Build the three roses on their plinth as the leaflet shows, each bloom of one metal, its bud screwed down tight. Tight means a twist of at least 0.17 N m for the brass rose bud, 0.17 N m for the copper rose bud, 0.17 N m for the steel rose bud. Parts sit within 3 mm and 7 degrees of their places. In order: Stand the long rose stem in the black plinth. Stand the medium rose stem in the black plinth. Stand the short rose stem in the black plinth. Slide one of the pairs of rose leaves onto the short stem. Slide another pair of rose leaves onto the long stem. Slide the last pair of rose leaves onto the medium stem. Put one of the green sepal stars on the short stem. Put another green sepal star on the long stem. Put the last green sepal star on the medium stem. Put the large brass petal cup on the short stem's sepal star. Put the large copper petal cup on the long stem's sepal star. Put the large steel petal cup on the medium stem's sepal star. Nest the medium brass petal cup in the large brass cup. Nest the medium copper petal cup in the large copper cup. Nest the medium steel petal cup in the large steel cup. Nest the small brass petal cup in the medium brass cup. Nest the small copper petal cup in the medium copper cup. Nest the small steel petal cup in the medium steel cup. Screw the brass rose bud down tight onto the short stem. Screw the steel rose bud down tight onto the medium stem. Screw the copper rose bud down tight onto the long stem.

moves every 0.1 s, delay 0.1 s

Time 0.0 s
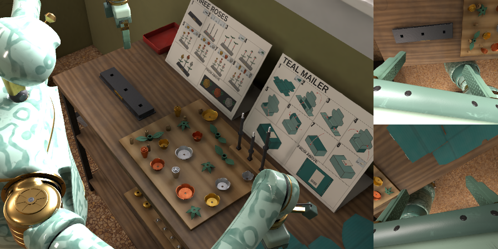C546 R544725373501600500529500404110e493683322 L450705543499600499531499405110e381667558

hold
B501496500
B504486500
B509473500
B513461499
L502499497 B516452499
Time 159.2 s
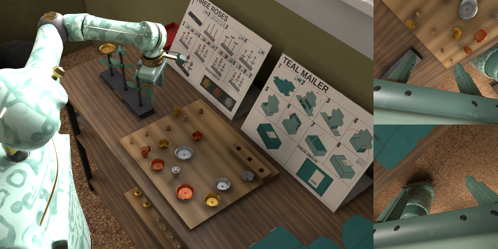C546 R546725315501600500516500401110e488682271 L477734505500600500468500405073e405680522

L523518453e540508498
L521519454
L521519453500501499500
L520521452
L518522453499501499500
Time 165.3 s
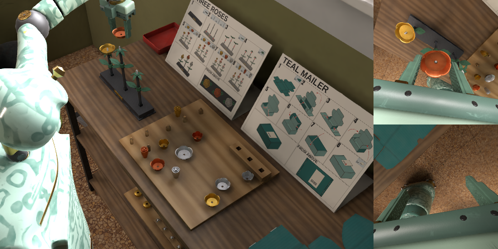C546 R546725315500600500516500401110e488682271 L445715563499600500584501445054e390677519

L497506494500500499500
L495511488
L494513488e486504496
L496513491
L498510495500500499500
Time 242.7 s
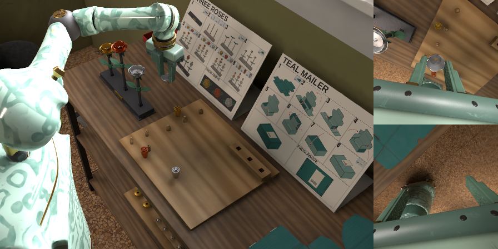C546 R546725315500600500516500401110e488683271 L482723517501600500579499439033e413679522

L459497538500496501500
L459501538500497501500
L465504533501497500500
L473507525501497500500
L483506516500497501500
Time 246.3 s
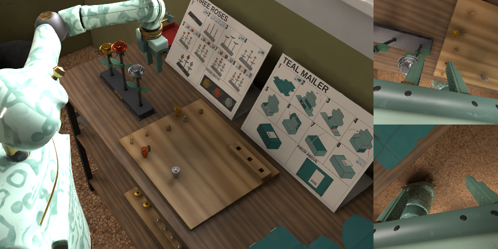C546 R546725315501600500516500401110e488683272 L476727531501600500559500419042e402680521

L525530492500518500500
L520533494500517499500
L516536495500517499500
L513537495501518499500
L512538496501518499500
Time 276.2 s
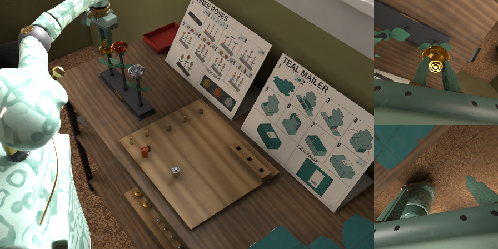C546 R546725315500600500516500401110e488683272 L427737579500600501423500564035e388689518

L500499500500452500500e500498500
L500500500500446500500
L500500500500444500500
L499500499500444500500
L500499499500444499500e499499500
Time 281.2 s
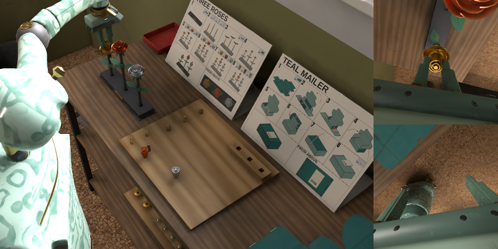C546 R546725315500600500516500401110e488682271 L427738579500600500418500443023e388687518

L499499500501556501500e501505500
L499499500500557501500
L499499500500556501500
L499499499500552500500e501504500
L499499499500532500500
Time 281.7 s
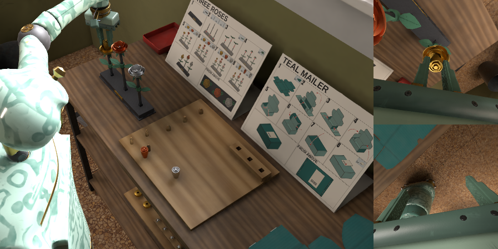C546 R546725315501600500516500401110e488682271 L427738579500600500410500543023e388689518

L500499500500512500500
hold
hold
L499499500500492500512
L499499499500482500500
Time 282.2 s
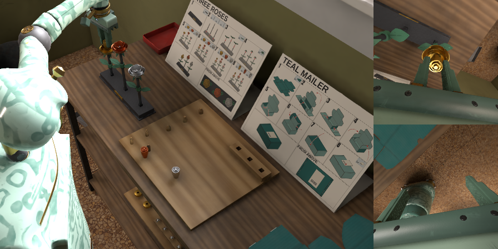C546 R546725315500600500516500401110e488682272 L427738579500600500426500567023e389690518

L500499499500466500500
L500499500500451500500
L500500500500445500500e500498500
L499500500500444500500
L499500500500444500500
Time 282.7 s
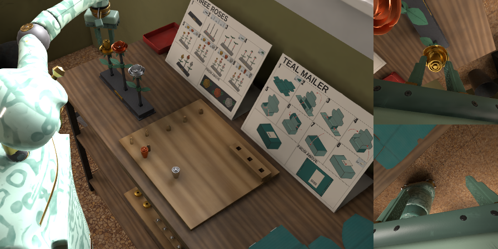C546 R546725315500600500516500401110e488682272 L427737579500600500400500505035e388688518

L500499500500444499500e499498500
L500499500500444499500
L500500500500444500500
L500500499500445500500
L500499499500448499500e500500500
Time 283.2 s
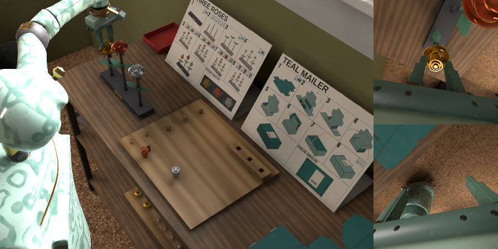C546 R546725315501600500516500401110e488682271 L427738579500600501445500416035e388686518

L499499500500467500500
L500500500
hold
hold
L500499500500508500465
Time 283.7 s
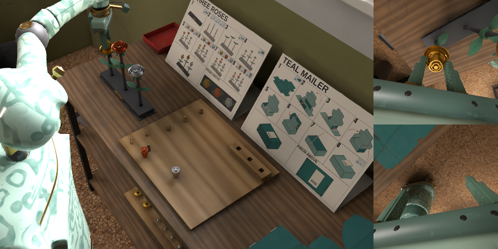C546 R546725315500600500516500401110e488682272 L427738579500600501492501400035e388686518

L500500500500517500500
L500500499500529500500
L500500499500539500500
L500500500499544500500
L500500500499545500500e503504500
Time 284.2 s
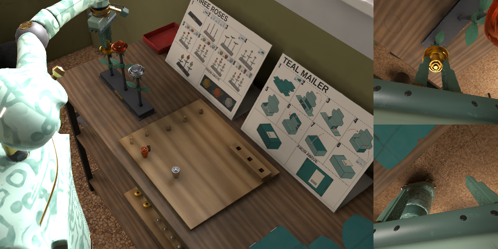C546 R546725315501600500516500401110e488682272 L428737579500600501454501411023e388686518

L500500500500545500500
L500500500500545500500
L500500500501545500500
L500500500501542500500
L500500500500527500500
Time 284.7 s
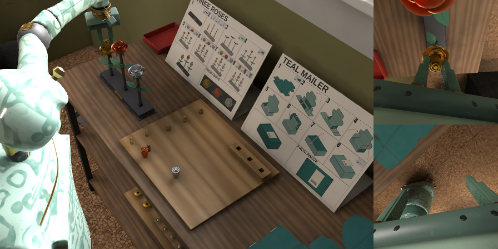C546 R546725315501600500516500401110e488682271 L428738579500600500403500475024e388687519

hold
L500500500500502500500
hold
L500500500500502500500
L500500500500508500500e500503499
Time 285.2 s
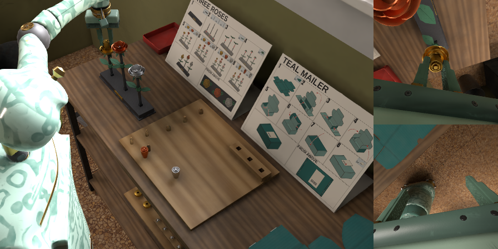C546 R546725315501600500516500401110e488682271 L428738579500600500400500498024e389687519

L500500500500517500500
L500500500500527500500
L500500500500533500500
L500500500500523500500
L499500499500509500500
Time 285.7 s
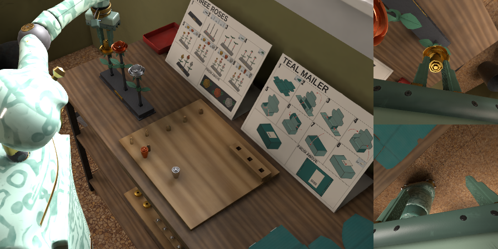C546 R546725315501600500516500401110e488683271 L428738579499600500407499538024e389688519

hold
hold
L500500500
hold
L500500500500501500519
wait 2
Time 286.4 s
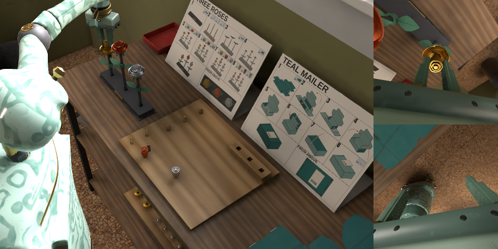C546 R546725315501600500516500401110e488683271 L428738579499600500409499541032e389688519

hold
L499492500
L499480500500499500500
L501467497500496500500e504498501
L504458492500490500500
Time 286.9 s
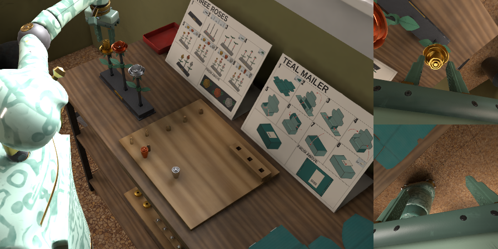C546 R546725315501600500516500401110e488683271 L428734579500600500409499541043e389687519

L509458484500486500500
L514468473500485501500
L519480464500485500500
L523491457499485500500
L524500453498485500500
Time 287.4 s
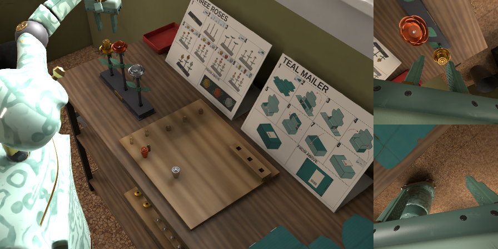C546 R546725315500600500516500401110e488682271 L434716568500600502402499518043e387685518

L525506453499485500500
L525510453499485500500
L525513452498485500500
L525514453498485499500
L525516453499485499500
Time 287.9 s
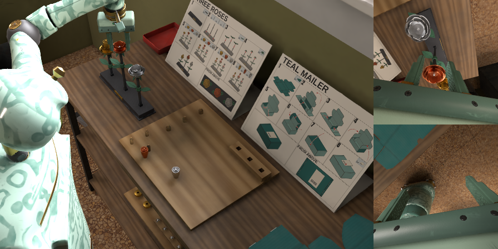C546 R546725315500600500516500401110e488682271 L447719543499600501400499491043e383683517

L524517455499485500500e509500504
L524518454499485500500
L525518454499485499500
L524519455499485499500
L523520455499485499500
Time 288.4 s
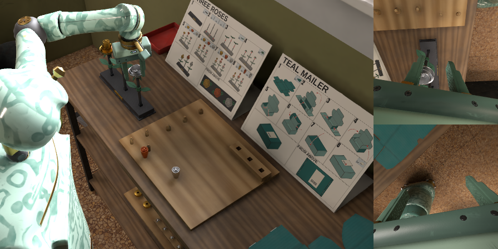C546 R546725315501600500516500401110e488682271 L460728519499600501407500464043e389682519

L523521455499485499500
L524521455499485499500
L524521455499485500500
L523522455499484500500
L523523456499485499500e545500499
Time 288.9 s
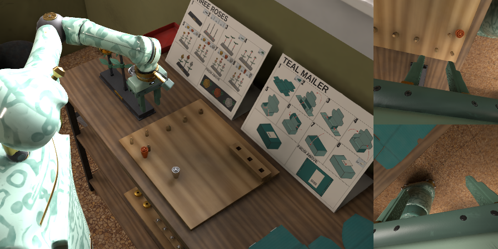C546 R546725315501600500516500401110e488682271 L473739496499600500421500439043e406681522

L523524455499485499500e547501496
L523523456500485499500
L522524456499485499500
L522525457499485499500
L519523462499485499500
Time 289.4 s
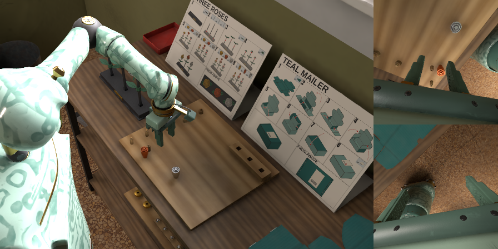C546 R546725315501600500516500401110e488682272 L485752472499600500441500420043e431683519

L515519470500485499500
L509512481500488499500
L503505492499494499500
hold
L500500500
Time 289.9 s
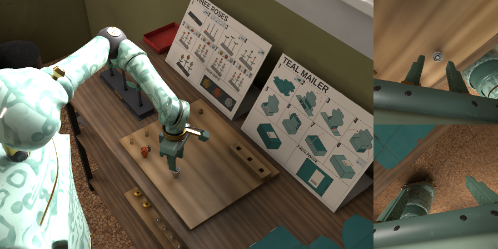C546 R546725315500600500516500401110e488682272 L492760460500600500460500409043e446687513

L500500500500500500500
hold
hold
L499507498
L498516497
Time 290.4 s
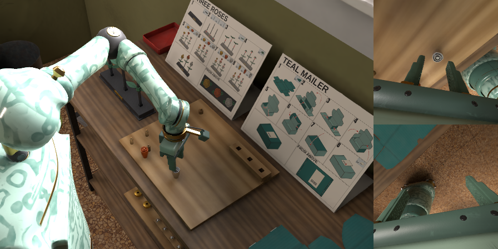C546 R546725315500600500516500401110e488682271 L492761460500600499460500408043e446687513

L498520497
L499519499
L499515500501500500500
L499510500
L500505500
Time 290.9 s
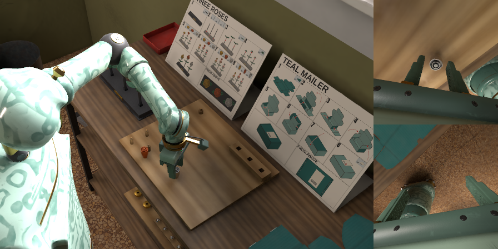C546 R546725315500600500516500401110e488682271 L491770459500600500460500409043e448692511

L500501500
hold
hold
L499500500500500500460
L499500500500500500460
L500499500500500500462
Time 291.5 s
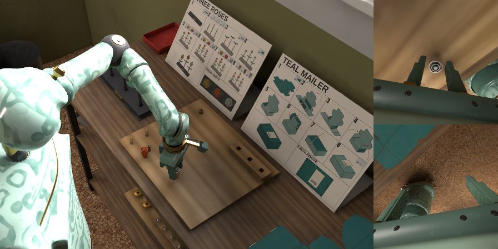C546 R546725315500600500516500401110e488682271 L491771459500600500460500409024e448692511

hold
L499493500500498500500
L499483501500495500500
L498475505500491500500
L495472510499486500500
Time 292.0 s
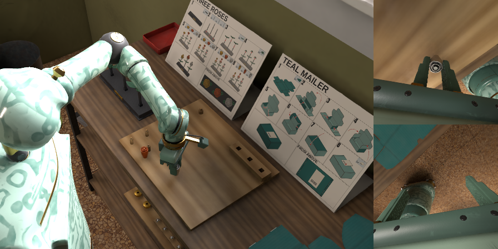C546 R546725315500600500516500401110e488682271 L491766459500600500464500407023e447691512

L493472514499483500500
L492474517500482500500
L492476519500482500500
L491476520500482500500
L491477520500482501500
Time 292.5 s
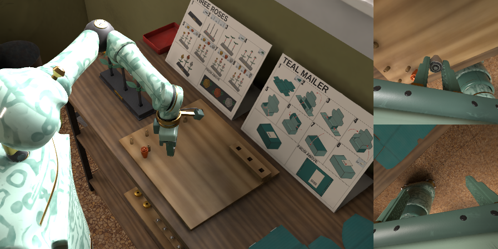C546 R546725315500600500516500401110e488682272 L487752468501600499496500400023e438683517

L491478521500482501500
L491479522500482500500
L490480523500482500500
L489480523501482500500
L489481523501482500500
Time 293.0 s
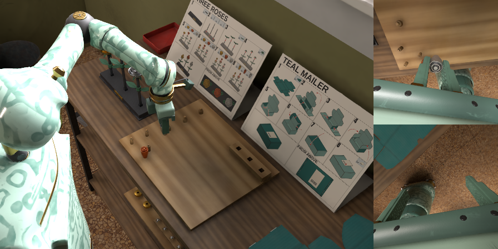C546 R546725315500600500516500401110e488682271 L482741479501600499530499405023e424679520

L489482524500482501500
L490483525500482501500
L490484525500482500500
L489484525500482500500
L488485526500482500500
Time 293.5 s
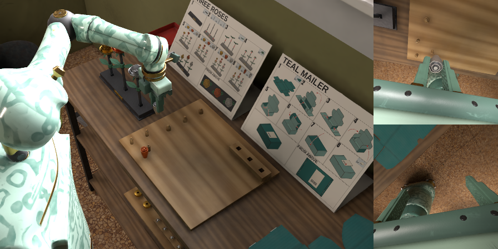C546 R546725315500600500516500401110e488682271 L477732493500600500560499420023e412679522

L488485526500482500500
L488486527500482500500
L488488527501482501500
L488489527501482501500
L488490528500482500500
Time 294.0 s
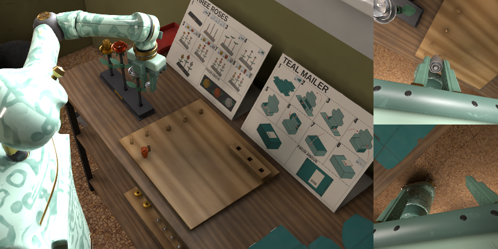C546 R546725315500600500516500401110e488682271 L471725507500600500583500445023e401680521

L488491528500482500500
L488492528500482500500
L488494528501482500500e489505498
L487496529501482500500e489505498
L487498529500482500500e490504498
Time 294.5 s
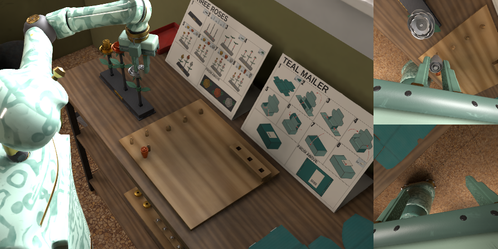C546 R546725315501600500516500401110e488683271 L464721522500600500597500476023e394682520

L487500528500482500500e492502499
L488503527500482500500e494503499
L490505524501482500500e495502500
L492505517501486500500e495502499
L496502508e497501499
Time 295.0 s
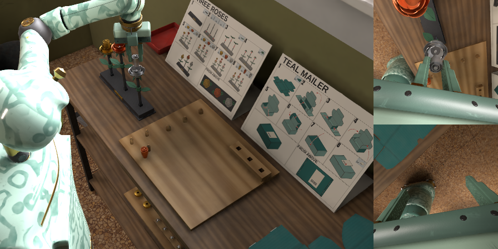C546 R546725315501600500516500401110e488683271 L458722537500600500600500509023e390683519

L499500501500498500500e499500500
Le500500500
hold
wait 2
L500503498
L501506497500501501500
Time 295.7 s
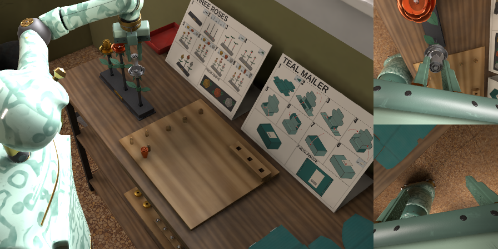C546 R546725315501600500516500401110e488683271 L458722538500600500599500513023e390683519

L501507497
L501507498500500501500
L500506499
L499505500
L499504500
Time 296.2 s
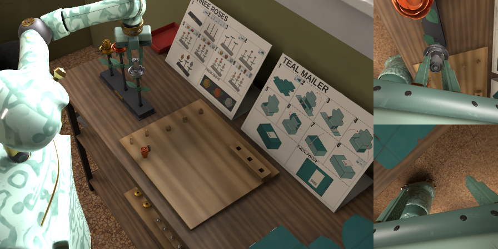C546 R546725315501600500516500401110e488683271 L458726536498600500599502512023e390683519

L499504500
L500504500
L500503500
hold
L499502500
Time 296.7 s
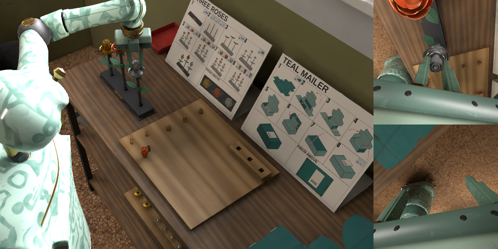C546 R546725315501600500516500401110e488683271 L458728536499600500599501512023e390684519

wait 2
L500502500500508500500
L500502500500518500500
L499502500500534500500
Re499500500 L499502500500548501500e500505500
L499502500499555501500
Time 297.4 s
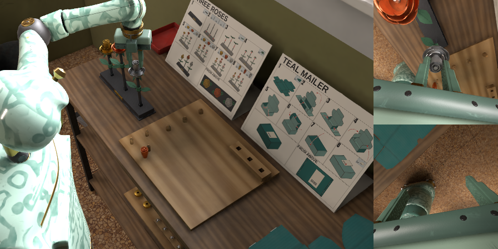C546 R546725315500600500516500401110e488683271 L458728536499600501599501485023e390684519

L499502500499556501500
L499502500499556501500e502505499
L500502500499556501500
L499502500499556501500
L499502500499556501500
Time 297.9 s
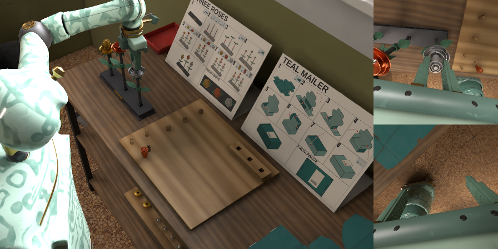C546 R546725315500600500516500401110e488683272 L459728536499600500538501407023e390686519

L499502500499556501500e501506499
L499502500499556501500
L499502500499557501500
L499502500499557501500e502504500
L499502500499555501500
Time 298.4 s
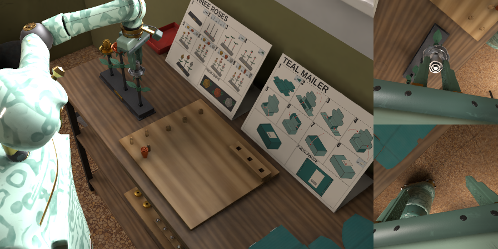C546 R546725315501600500516500401110e488683272 L459728536499600500438500421023e391688519

L499502500499556501500
L498502500500556501500e501507499
L498502500500556501500
L499502500499557501500
L499502500499557501500
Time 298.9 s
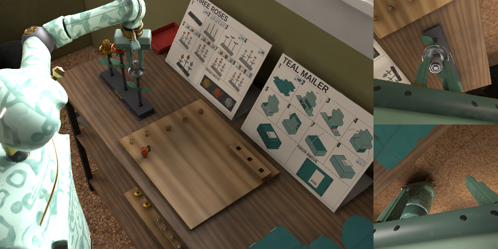C546 R546725315501600500516500401110e488683272 L459729536499600501401499513023e391691519

L499502500499557501500
L499502500500556501500
L499502500500555501500
L499502501499555501500
L499502501499557501500
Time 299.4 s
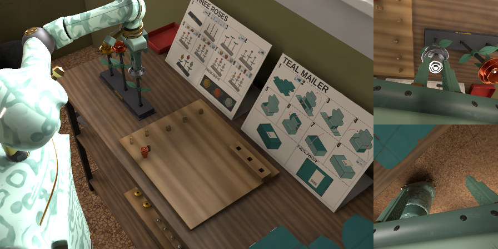C546 R546725315500600500516500401110e488683272 L459729536499600501461499592023e391691519

L499502500500553501500
L498502500500533501500
hold
hold
hold
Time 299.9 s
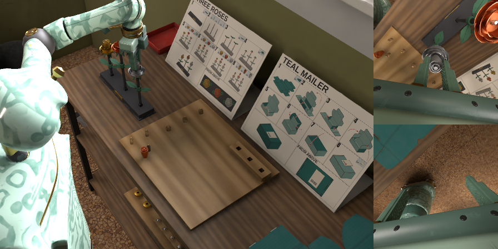C546 R546725315501600500516500401110e488683272 L458729536499600501531500595023e391692519

L499502500500492501512
L499501500500482500500
L500499500500466500500
L500498500501452500500
L500499500501446500500e499497500
